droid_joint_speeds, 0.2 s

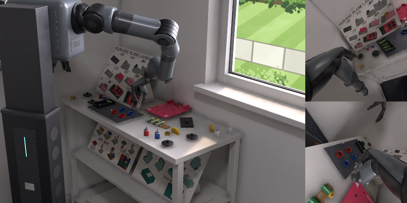R joints 17 83 -64 99 -49 28 77, 406 -286 98, 14 -4 -99, 22 98 -1, 7, tips 17 30 123, 25 63 124, 6 44 74, -13 40 66. L joints -16 31 -23 136 14 -72 15, 419 179 195, -1 0 -100, -94 34 0, 96, tips 17 13 122, 29 -106 123, 6 -107 125, -18 -107 121. Torso joints 772. Base. Camera -1542 -1036 849, 89 31 -34, 33 -94 0

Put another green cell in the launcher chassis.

[-1.17, 0.36, 0.73, 0.07, 1.30, -0.15, -0.73, 0.93, 0.000, 0.000, 0.000, 0.000, 0.000, 0.000, 0.000, 0.000, 0.000, 0.000, 0.000, 0.000, 0.00, 0.00, -0.01, 0.00, -0.01, -0.01, 0.01, 0.00, 0.000, 0.000, 0.000, 0.000, 0.000, 0.000, 0.000, 0.000, 0.000, 0.000, 0.000, 0.000, 0.000, 0.000, 0.000, 0.00]
